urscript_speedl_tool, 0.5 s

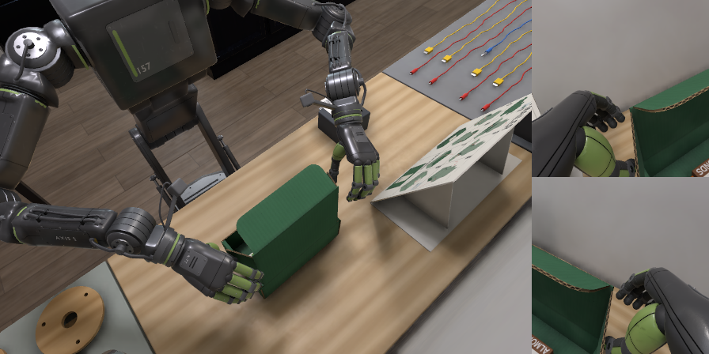R -105 616 229, 46 87 17, 73 -26 -63, 53, tips 13 12 124, 21 81 125, 4 81 125, -12 81 121, -27 83 109. L 107 616 405, -25 87 -43, -48 28 84, 53, tips 13 -13 124, 21 -81 125, 4 -80 125, -13 -82 122, -28 -84 109. Base. Camera 807, -8 81 58, 99 10 0

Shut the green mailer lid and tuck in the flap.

speedl(in_tool([0.038, -0.034, 0.017, -0.40, 0.01, -0.20]), a=5) # right
rq_move(115) # right
set_thumb([0.003, 0.002, 0.000]) # right
set_index([0.000, 0.000, 0.000]) # right
set_middle([0.000, 0.000, 0.000]) # right
set_ring([0.000, 0.000, 0.000]) # right
set_little([0.000, 0.000, 0.000]) # right
speedl(in_tool([0.035, 0.033, 0.014, 0.41, 0.01, 0.21]), a=5) # left
rq_move(113) # left
set_thumb([0.003, -0.001, 0.003]) # left
set_index([0.000, 0.000, 0.000]) # left
set_middle([0.000, 0.000, 0.000]) # left
set_ring([0.000, 0.000, 0.000]) # left
set_little([0.000, 0.000, 0.000]) # left
set_base([0.000, 0.000, 0.000])
